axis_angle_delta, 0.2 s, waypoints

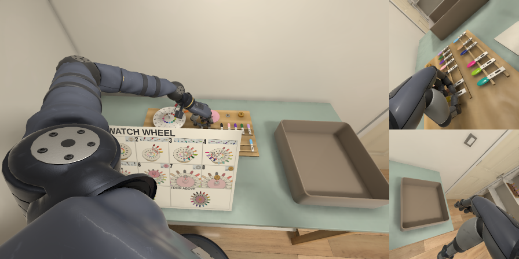R 475 -183 417, 0 0 -100, 100 0 0, 96, tips 15 -12 123, 21 106 124, 4 106 125, -13 107 122, -28 104 102. L 507 368 32, 3 -2 -100, -66 75 -3, 0, tips 17 -35 106, 19 -55 108, 6 -43 70, -10 -41 62, -21 -39 57. Base. Head 43 51. Camera 106 51 646, 46 42 -78, 68 -74 0

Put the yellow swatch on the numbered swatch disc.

right position: 0.0 0.1 0.0
left position: -0.9 2.5 2.3; rotation: 0.01 0.02 -1.00 22.9; thumb: 0.0 -0.1 0.0; index: 0.0 0.1 -0.1; middle: 0.0 0.0 0.1; ring: 0.0 0.0 0.0; little: 0.1 0.0 0.1
base: 0.0 0.0 0.0
head: -0.1 0.0
